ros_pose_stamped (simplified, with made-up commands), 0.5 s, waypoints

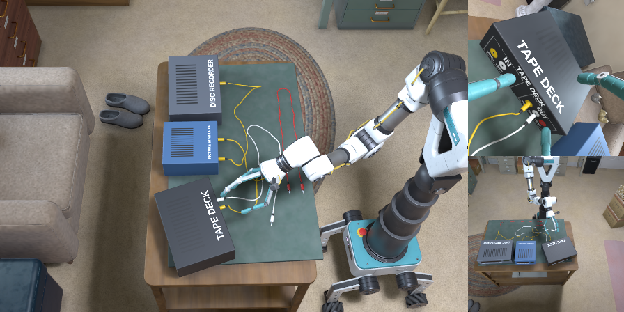R 678 4 182, 75 18 -64, 51 -78 37, 101, tips 0 -56 200, 49 29 199, -49 28 199. Base. Camera 795 769 1785, -7 -50 -86, -99 10 2
pose: {position: {x: 0.6775, y: 0.0044, z: 0.1820}, orientation: {x: 0.844, y: 0.329, z: 0.419, w: 0.058}}
gripper: {position: 0.1006}
thumb: {thumb_x: 0.0000, thumb_y: -0.0562, thumb_z: 0.2000}
index: {index_x: 0.0494, index_y: 0.0286, index_z: 0.1995}
middle: {middle_x: -0.0494, middle_y: 0.0283, middle_z: 0.1992}
base: {forward: 0.0000, left: 0.0000, turn_left: 0.000}

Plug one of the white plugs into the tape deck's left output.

pose: {position: {x: 0.7061, y: -0.0585, z: 0.0925}, orientation: {x: 0.880, y: 0.353, z: 0.313, w: 0.047}}
gripper: {position: 0.1003}
index: {index_x: 0.0491, index_y: 0.0284, index_z: 0.1995}
middle: {middle_x: -0.0493, middle_y: 0.0283, middle_z: 0.1999}
base: {forward: 0.0001, left: 0.0000, turn_left: 0.000}
